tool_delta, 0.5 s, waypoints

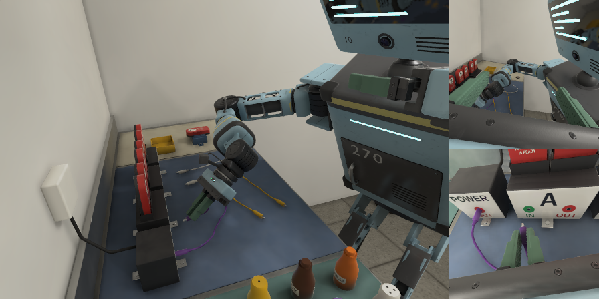R -108 475 580, -67 61 -41, -52 -1 85, 11. L 236 90 389, -28 7 96, 96 4 28, 110. Base. Camera 527, -2 44 90, 100 5 0

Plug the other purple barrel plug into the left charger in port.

R501501511475501520489 L500500500 B500500500
